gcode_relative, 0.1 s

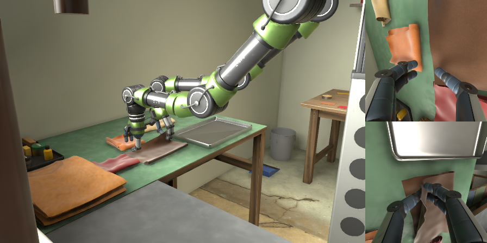R 648 -100 35, -44 7 -90, -89 14 44, 0, tips 0 -7 146, 12 3 147, -12 5 147. L 723 69 45, 50 -28 -82, -72 39 -57, 34, tips 0 26 146, 12 -25 147, -12 -25 147. Base. Camera -74 1053 534, 46 -83 -30, -87 -48 -1

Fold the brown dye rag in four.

T1 G91 G1 X0.0 Y0.0 Z0.0 A0.0 B0.0 C0.0 S0.3
T2 G91 G1 X0.8 Y-0.4 Z5.9 A-0.1 B-0.1 C0.0 S34.3
